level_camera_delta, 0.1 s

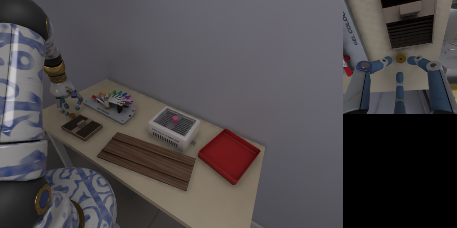R -423 525 622, 1 100 0, -91 1 -41, 40, tips 0 -28 147, 24 14 146, -24 14 147. Base. Camera 1323, 6 64 77, 100 -9 0

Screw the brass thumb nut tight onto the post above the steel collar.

R500508501501498501500t500500500i500500500m500500500 B500500500
